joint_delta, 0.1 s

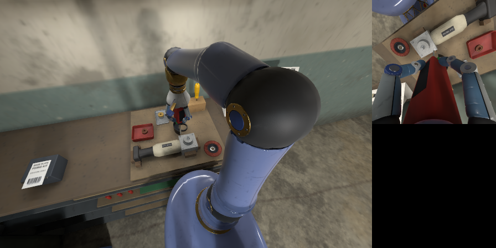R joints 0 2 10 110 0 69 -20, 412 60 238, -2 0 -100, 87 50 -1, 38, tips 0 -28 145, 25 4 145, -17 21 145. Torso joints 579. Base. Head -14 52. Camera 14 132 697, 60 -15 -78, -25 -97 0

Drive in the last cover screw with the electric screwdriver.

R500504500493500500503485t500528486i462485473m532474474 B500500500 E499500
